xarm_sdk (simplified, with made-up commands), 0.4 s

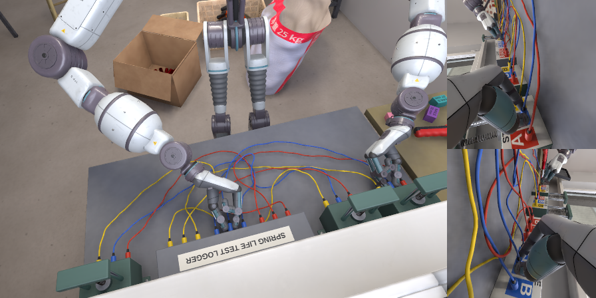R 693 -91 52, 85 10 -51, -10 99 2, 0, tips 21 43 154, 24 72 156, 9 56 80. L 607 411 52, 85 15 -50, -18 98 -2, 0, tips 21 -43 153, 24 -72 155, 9 -56 79. Camera 966 -83 828, -57 -1 -82, 6 100 -6
right.set_servo_cartesian([693.2, -91.1, 52.4, 177.8, 59.1, -176.1])
right.set_gripper_position(3)
right.move_thumb(21.1, 43.2, 153.6)
right.move_index(23.9, 72.1, 155.8)
right.move_middle(8.7, 56.0, 79.6)
left.set_servo_cartesian([607.0, 410.5, 52.5, -177.5, 59.9, -167.2])
left.set_gripper_position(3)
left.move_thumb(21.4, -43.2, 152.7)
left.move_index(24.1, -72.5, 154.7)
left.move_middle(8.8, -55.6, 79.1)

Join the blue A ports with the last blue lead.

right.set_servo_cartesian([696.6, -91.0, 52.7, 177.9, 59.1, -176.1])
right.set_gripper_position(0)
right.move_thumb(22.3, 55.1, 150.6)
right.move_index(26.0, 59.4, 151.7)
right.move_middle(8.7, 56.0, 78.6)
left.set_servo_cartesian([610.5, 411.1, 52.5, -177.6, 60.0, -167.2])
left.set_gripper_position(0)
left.move_thumb(22.6, -52.7, 150.1)
left.move_index(25.7, -63.4, 152.1)
left.move_middle(8.8, -55.6, 79.2)
